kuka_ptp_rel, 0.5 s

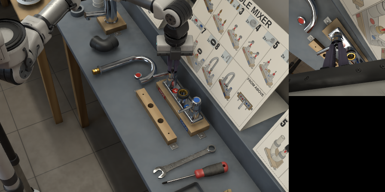R joints -40 96 83 105 82 96 50, 715 -104 128, 0 1 -100, 90 -43 -1, 8. Torso joints 607. Base. Camera 214 -896 1108, 29 57 -77, 90 -45 0

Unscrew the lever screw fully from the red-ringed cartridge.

PTP_REL {A1 -0.39, A2 3.41, A3 2.69, A4 -0.06, A5 -2.76, A6 -3.51, A7 -63.42}
GRIP(0.0)
